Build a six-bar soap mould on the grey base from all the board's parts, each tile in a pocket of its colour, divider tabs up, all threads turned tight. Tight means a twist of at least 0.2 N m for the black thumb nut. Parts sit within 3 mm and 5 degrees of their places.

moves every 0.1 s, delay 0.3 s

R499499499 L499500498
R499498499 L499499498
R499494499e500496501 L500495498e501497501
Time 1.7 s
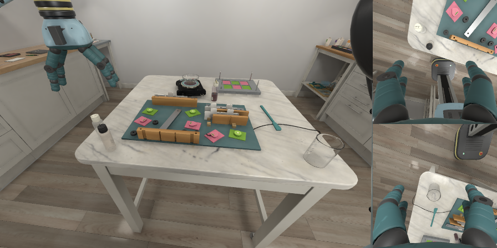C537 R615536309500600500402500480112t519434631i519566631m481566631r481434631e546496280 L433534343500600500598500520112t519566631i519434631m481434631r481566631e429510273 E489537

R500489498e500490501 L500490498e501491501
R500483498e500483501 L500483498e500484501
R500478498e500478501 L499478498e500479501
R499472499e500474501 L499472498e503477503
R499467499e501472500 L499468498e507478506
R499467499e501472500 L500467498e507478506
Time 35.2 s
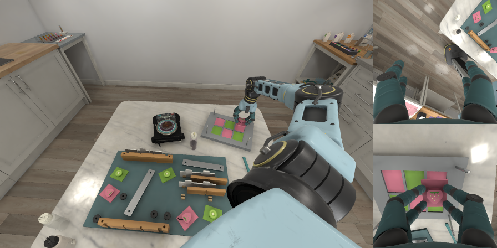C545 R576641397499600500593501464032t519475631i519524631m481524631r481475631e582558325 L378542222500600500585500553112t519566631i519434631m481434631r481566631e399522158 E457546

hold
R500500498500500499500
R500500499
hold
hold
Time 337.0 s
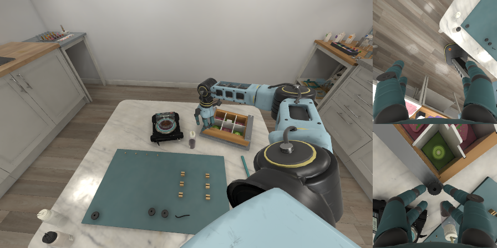C545 R521637385500600500557500418032t519476631i519524631m481523631r481477631e572561331 L378541222500600500585500553112t519566631i519434631m481434631r481566631e399522158 E457546

R511499499499427500500
R512500501500427500500
R511500503500427500500
R510500505500428500500
R508499507500428500500
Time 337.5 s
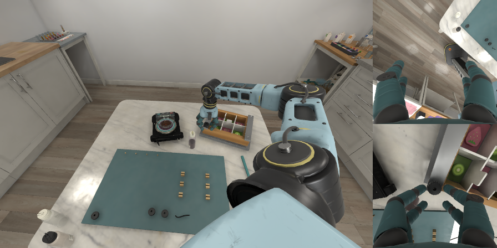C545 R525636383500600500600500507032t519476631i519524631m481523631r481477631e575560330 L378541223500600500585500553112t519566631i519434631m481434631r481566631e399522158 E457546

R507499509500428500500
R505499510500427500500
R503499510500431500500
R501499506500450500500
hold
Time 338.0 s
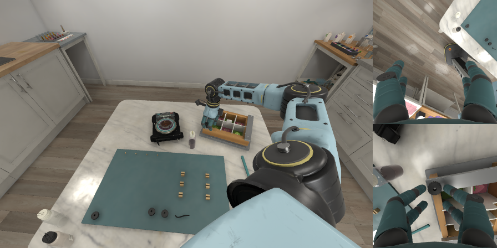C545 R529637386500600500545500589032t519476631i519524631m481523631r481477631e576559329 L378541223500600500585500553112t519566631i519434631m481434631r481566631e399522158 E457546

R500499500
hold
hold
hold
Rt500504500i500495500m500496500r500505500
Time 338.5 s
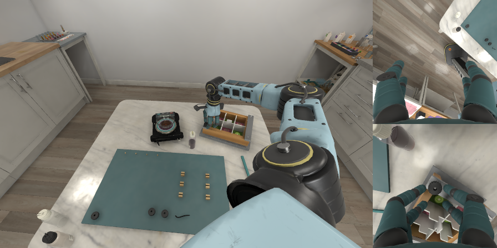C545 R529637388500600500482500598032t519476631i519524631m481523631r481477631e575560330 L378541223500600500585500553112t519566631i519434631m481434631r481566631e399522158 E457546

hold
Rt500504500i500495500r500505500
Rt500504500i500495500m500496500r500505500
Rt500504500i500501500
Rt500499500i500501500m500496501
Rt500504499i500491498m500495499r500506498
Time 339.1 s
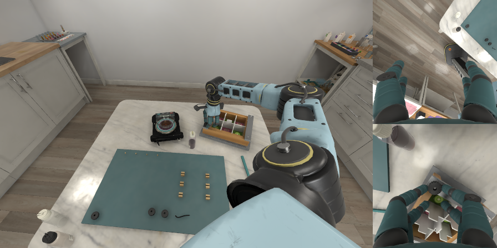C545 R529636388500600500482500598024t519480631i519520631m481520631r481481631e575560330 L378541223500600500585500553112t519566631i519434631m481434631r481566631e399522158 E457546

Rt500513495i500476490m500481492r500520491
Rt500522490i500465482m500471483r500531482
Rt500523489i500465480m500473483r500527483
R501499498500507500500i500467482m500480488r500520488
R501499496500520500500t500521491i500468483m500482489r500518489
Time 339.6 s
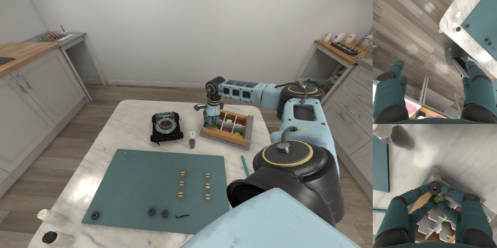C545 R529637388500600500482500598020t519482631i519518631m481508628r481494627e575560330 L378541223500600500585500553112t519566631i519434631m481434631r481566631e399522158 E457546

R500499493500538500500t500520491i500469484m500483490r500517490
R499499490500554500500t500519492i500469485m500484491r500516491
R497499489500565500500i500470485e503494499
R495499489500571500500
R493499490500573500500t500518493i500471486m500485492r500515492
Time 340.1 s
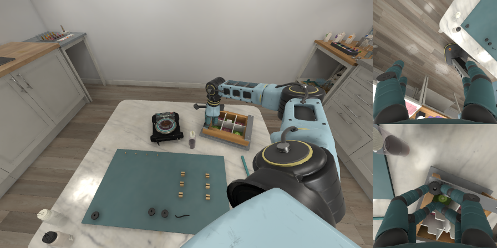C545 R529637387500600500509500600019t519483630i519518631m481506627r481496626e575560330 L378541223500600500585500553112t519566631i519434631m481434631r481566631e399522158 E457546

R491500492500574500500
R490500494500574501500
R489500496500574500500i500472487m500486493r500514492
R489499499500574500500t500517493i500473487r500513492
R489499501500574500500m500487493r500513493
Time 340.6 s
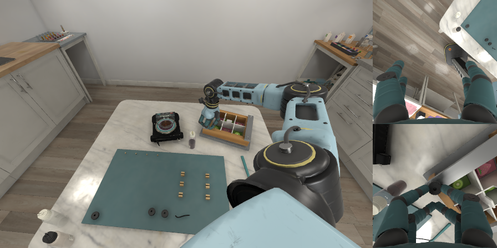C545 R527637384500600500589500546019t519483630i519518631m481507627r481496627e576559330 L378542223500600500585500553112t519566631i519434631m481434631r481566631e399522158 E457546

R490500503501574500500t500516494i500474488r500512493
R491500505501574500500
R493500507500574500500
R494499509500574500500
R497499510500574500500
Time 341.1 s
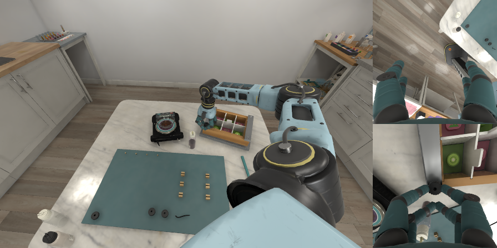C545 R522637384500600500584500445019t519483630i519518631m481507627r481496627e574561331 L378542223500600500585500553112t519566631i519434631m481434631r481566631e399522158 E457546

R499500511501574500500m500488494r500512494
R502500511501574500500i500475489
R504500510501574500500r500511494e493500504
R506500509500574500500
R508499508500574500500
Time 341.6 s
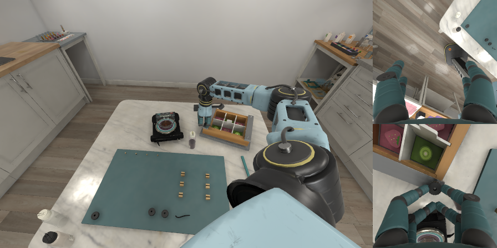C545 R520637388500600500493500400019t519483630i519518631m481507627r481496627e570563332 L378542222500600500585500553112t519566631i519434631m481434631r481566631e399522158 E457546

R510499506500574500500
R511500504501574500500
R512500501501574500500
R512499499501574500500
R510500498500561500500t500515494i500476489m500489494
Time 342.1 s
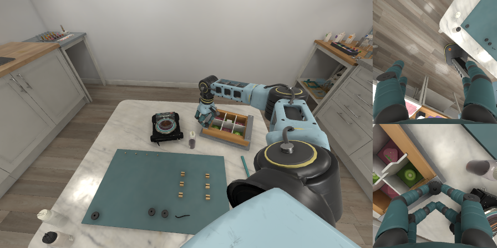C545 R523637392500600500410500457019t519483630i519518631m481507627r481496627e568563333 L378542222500600500585500553112t519566631i519434631m481434631r481566631e399522158 E457546

R507500498500538500500
R503499498500518500500
hold
hold
hold
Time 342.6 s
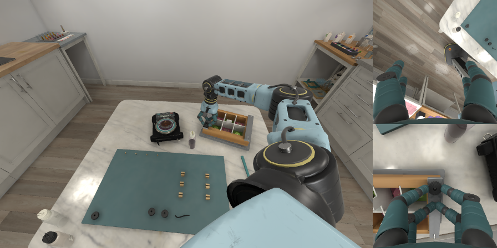C545 R526637392500600500408500539019t519483630i519518631m481507627r481496627e570563332 L378542222500600500585500553112t519566631i519434631m481434631r481566631e399522158 E457546

R500500499500497500500t500512496i500481493m500491496r500509496
R499499500500492500500t500504499i500493498m500497499r500503499
R497499500500478500500t500499500i500501500m500501500r500499500
R495500500500463500500t500497500i500503500m500503500r500497500
R492500500500448500500t500495500i500505500m500505500r500495500
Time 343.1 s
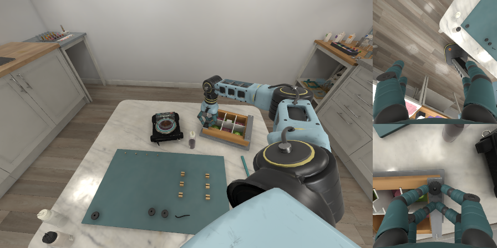C545 R527637392500600500408500540020t519483630i519518631m481507628r481496627e571563332 L378542223500600500585500553112t519566631i519434631m481434631r481566631e399522158 E457546

R490500499500438500500t500494500i500505500m500510502r500487502
R489499496500431500500t500497501m500511503r500486503
R490499494500429500500i500501499m500510502r500488502
R491499492500428500500t500501500r500492501
R493499491500428500500i500499500m500504501r500496501
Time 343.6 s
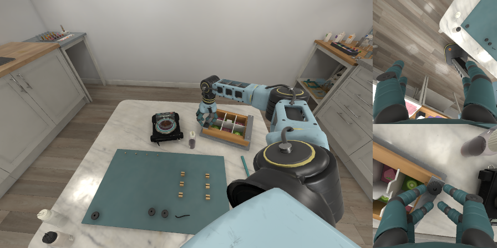C545 R524637392500600500402500479032t519476631i519524631m481515629r481487629e569564333 L378542222500600500585500553112t519566631i519434631m481434631r481566631e399522158 E457546

R495499489500427500500r500498501
R497499488500427500500
R499499488500428500500r500499500
R501500488500428500500
R504500488500428500500
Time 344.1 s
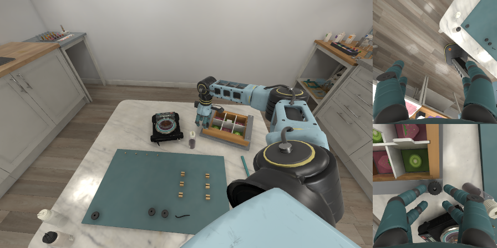C545 R520637389500600500469500405031t519477631i519524631m481523631r481477631e569564333 L378542222500600500585500553112t519566631i519434631m481434631r481566631e399522158 E457546

R506500489500428500500
R508499490500428500500
R510499492499428500500
R511499494499427500500
R512499496500427500500
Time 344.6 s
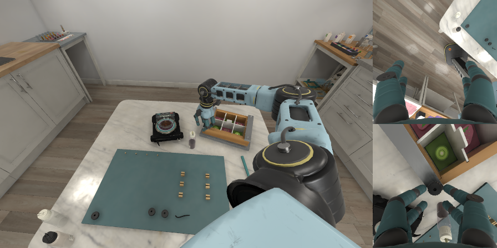C545 R521637385500600500566500424031t519477631i519524631m481523631r481477631e572562331 L378542222500600500585500553112t519566631i519434631m481434631r481566631e399522158 E457546

R512499499500428500500
R511499501500428500500
R511499503500428500500
R510500505500427500500e500496501
R509500507500427500500
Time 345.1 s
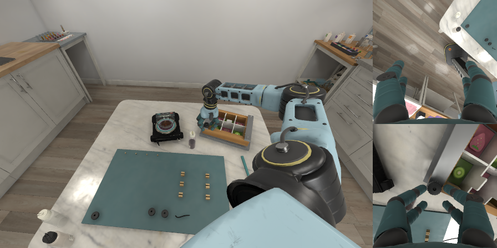C545 R526637383500600500598500518031t519477631i519524631m481523631r481476631e576560329 L378542223500600500585500553112t519566631i519434631m481434631r481566631e399522158 E457546

R507499509500428500500
R504499510500428500500
R502499510500431500500
R501499507500450500500
hold
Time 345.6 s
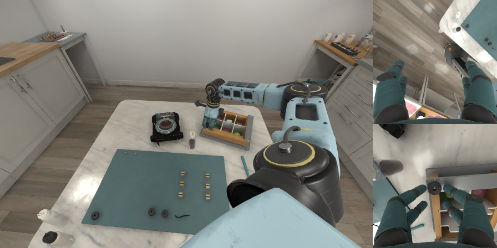C545 R529637386500600500535500594031t519477631i519524631m481523631r481476631e576559329 L378542223500600500585500553112t519566631i519434631m481434631r481566631e399522158 E457546

hold
R500499499500497500500
hold
hold
hold
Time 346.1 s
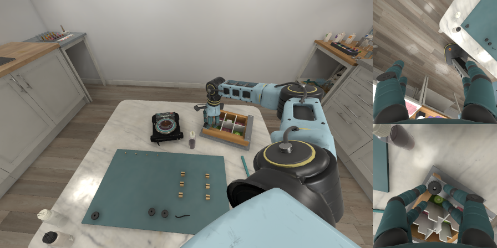C545 R529637389500600500482500598031t519477631i519524631m481523631r481476631e575560330 L378542222500600500585500553112t519566631i519434631m481434631r481566631e399522158 E457546

Rt500505500i500495500m500495500r500504500
hold
Ri500495500m500495500r500504500
R501500499t500499500i500495500m500495500r500504500
Rt500499500i500499500m500495500r500504501
Rm500495500r500504501
Rm500495500r500504500
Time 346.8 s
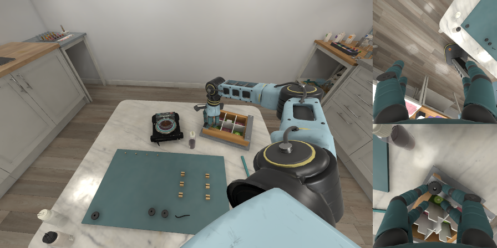C545 R529637388500600500481500598024t519481631i519520631m481519631r481480631e574560330 L378542223500600500585500553112t519566631i519434631m481434631r481566631e399522158 E457546

Rm500495500r500506500
Rm500495500r500506500
Rm500495500r500505500
Rm500495500r500506500
Rm500495500r500506500
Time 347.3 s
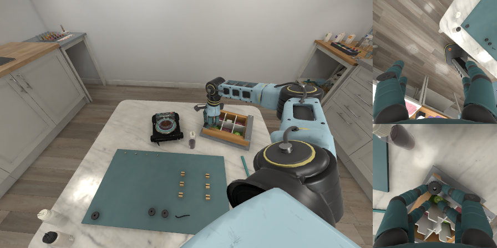C545 R529637389500600500481500598024t519480631i519520632m481512631r481486631e574560330 L378542222500600500585500553112t519566631i519434631m481434631r481566631e399522158 E457546

Rr500506500
Rt500509497i500485494m500487493r500513493
Rt500519493i500471487m500475484r500525484
Rt500524488i500463478m500467474r500533474
R500499497500507500500r500532476
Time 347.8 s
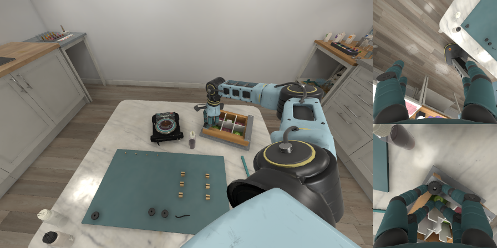C545 R529637389500600500481500598024t519480631i519520632m481507632r481493632e574560330 L378542222500600500585500553112t519566631i519434631m481434631r481566631e399522158 E457546

R500498495500521500500t500523489i500464479m500468476r500532476
R500498493500538500500i500463478m500468476
R499498490500555500500
R497498489500566500500
R495499489500572500500
